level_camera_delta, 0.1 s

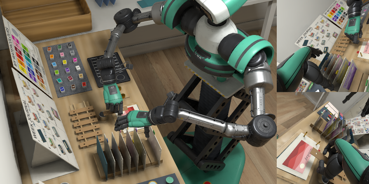R -82 1489 1397, 0 100 -4, 32 -4 -95, 10, tips 18 29 107, 18 64 108, 6 45 64, -10 42 57, -22 42 52. L -10 1347 1167, -21 98 8, 93 22 -29, 96, tips 15 12 123, 21 -106 124, 4 -106 125, -13 -107 122, -28 -104 102. Base. Camera 1553, 1 70 71, 100 -1 0

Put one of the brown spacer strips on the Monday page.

R543499477500500500490t499503498i501496498m500500500r500500500l500500500 L500500500 B500500500
